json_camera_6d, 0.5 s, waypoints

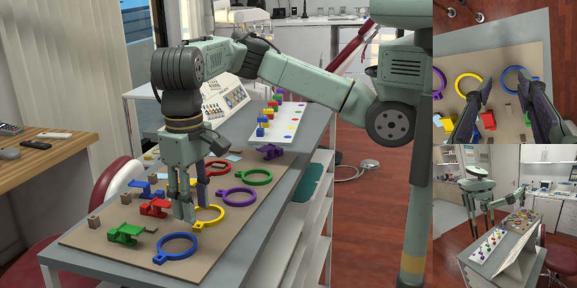R -41 109 753, 8 93 37, -59 34 -74, 42. Base. Camera 468, -7 -93 -37
{"arm": {"position": [-0.041, 0.109, 0.753], "rotation": [0.807, 0.158, -0.569, -0.585, 0.341, -0.736], "gripper": 0.042}, "base": [0.000, 0.000, 0.000]}

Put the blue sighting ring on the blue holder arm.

{"arm": {"position": [-0.100, 0.140, 0.717], "rotation": [0.807, 0.163, -0.568, -0.587, 0.333, -0.738], "gripper": 0.042}, "base": [0.000, 0.000, 0.000]}
